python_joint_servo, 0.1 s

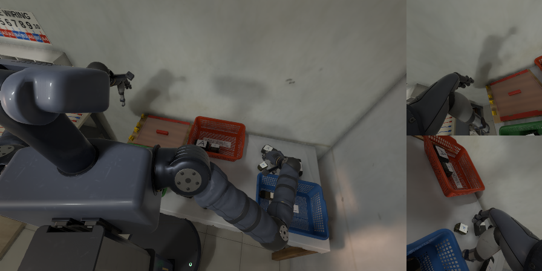R joints -35 45 36 85 80 -49 -59, 319 -620 887, 5 -18 -98, 96 28 -1, 69, tips 15 5 125, 24 88 125, 6 89 125, -10 40 66, -21 39 60. L joints 66 30 -58 113 41 -102 63, 541 93 1168, 0 0 -100, -100 0 0, 96, tips 15 12 123, 21 -106 124, 4 -106 125, -13 -107 122, -28 -104 102. Torso joints 839. Base. Camera -150 -250 1780, 60 -2 -80, -1 -100 2
right.servo_j([-0.611, 0.793, 0.624, 1.483, 1.394, -0.850, -1.037])
right.gripper.move(0.069)
right.move_thumb(0.015, 0.005, 0.125)
right.move_index(0.024, 0.088, 0.125)
right.move_middle(0.006, 0.089, 0.125)
right.move_ring(-0.010, 0.040, 0.066)
right.move_little(-0.021, 0.039, 0.060)
left.servo_j([1.161, 0.521, -1.006, 1.978, 0.723, -1.777, 1.094])
left.gripper.move(0.096)
left.move_thumb(0.015, 0.012, 0.123)
left.move_index(0.021, -0.106, 0.124)
left.move_middle(0.004, -0.106, 0.125)
left.move_ring(-0.013, -0.107, 0.122)
left.move_little(-0.028, -0.104, 0.102)
torso.move(0.839)
base.move(0.000, 0.000, 0.000)

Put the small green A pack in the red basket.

right.servo_j([-0.449, 0.824, 0.479, 1.354, 1.433, -0.840, -1.231])
right.move_ring(-0.010, 0.040, 0.065)
